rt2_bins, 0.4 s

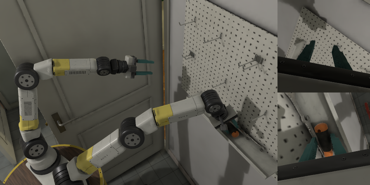R 734 -617 1184, 41 -29 -86, -71 49 -50, 38. L 735 -129 1320, 81 -47 -34, 45 13 88, 49. Camera -24 -811 2135, 49 52 -70, 66 -74 -9

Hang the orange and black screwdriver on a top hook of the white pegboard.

0 128 128 128 128 128 128 255 128 128 128 128 128 128 141
